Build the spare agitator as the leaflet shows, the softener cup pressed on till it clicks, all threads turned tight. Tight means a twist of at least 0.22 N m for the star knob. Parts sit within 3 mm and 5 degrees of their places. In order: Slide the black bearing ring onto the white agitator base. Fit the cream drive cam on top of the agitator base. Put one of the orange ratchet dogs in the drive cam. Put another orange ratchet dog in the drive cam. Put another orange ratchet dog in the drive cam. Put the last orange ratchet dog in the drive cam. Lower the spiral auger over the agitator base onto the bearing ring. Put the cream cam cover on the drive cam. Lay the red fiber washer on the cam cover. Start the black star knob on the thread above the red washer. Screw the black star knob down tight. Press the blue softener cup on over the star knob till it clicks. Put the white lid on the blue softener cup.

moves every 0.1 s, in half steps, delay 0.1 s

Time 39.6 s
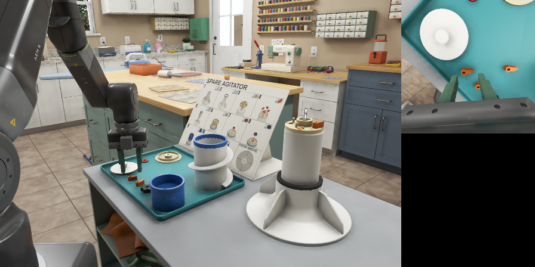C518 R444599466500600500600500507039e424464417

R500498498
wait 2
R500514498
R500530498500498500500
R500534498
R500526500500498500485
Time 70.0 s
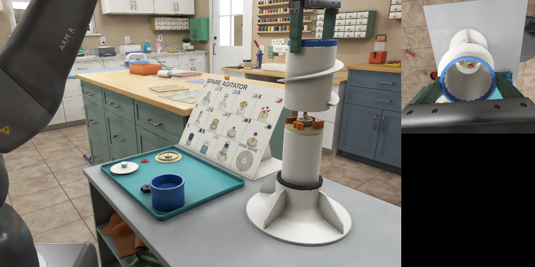C518 R557511419500600500420500440097e473455379

R498538498
R498530496
R496528496
R496528498
R498528498
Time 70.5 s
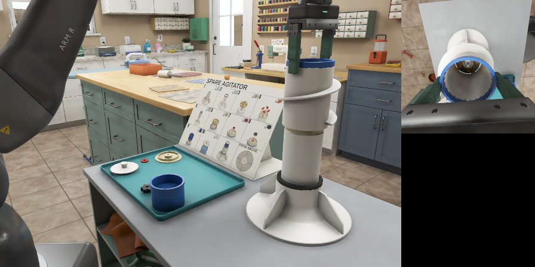C518 R557521419500600499420500440097e474455379

R498530498
R498542498
R498554498
R498562498
R498566498
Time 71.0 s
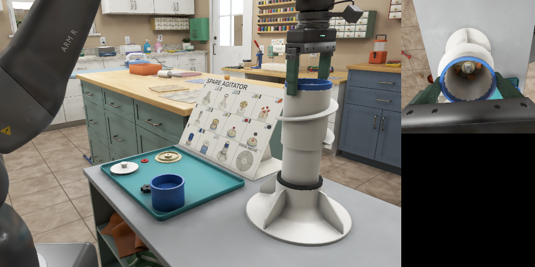C518 R557532419500600499420500440097e475456379

R498566498
R498562498
R496548498
R496534498
R498522498
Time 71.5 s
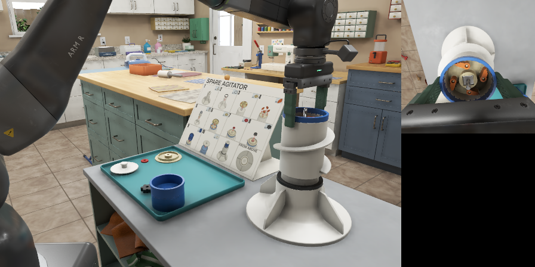C518 R557549419500600499420500440097e477459382

R500516498
R498508498
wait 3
R498498498500500500510
R498498498500500500508
hold
